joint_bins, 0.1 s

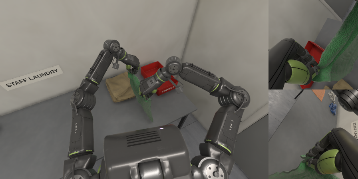R joints 106 40 -76 103 124 -74 -41, 398 -58 407, 17 6 -98, -28 96 1, 0, tips 15 40 125, 22 52 126, 3 50 126, -13 47 122, -27 48 109. L joints 99 8 -61 48 96 -89 -52, 592 4 411, 19 5 -98, 2 100 6, 0, tips 18 -46 122, 16 -60 127, 3 -50 124, -13 -48 122, -27 -50 109. Torso joints 464. Base. Camera -14 16 973, 64 -2 -77, -8 -100 -4

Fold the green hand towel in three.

126 126 122 134 124 137 132 0 128 128 128 128 128 128 128 128 128 128 128 128 128 128 128 122 140 124 146 130 134 135 0 128 128 128 128 128 128 128 128 128 128 128 128 128 128 128 128 128 128 128
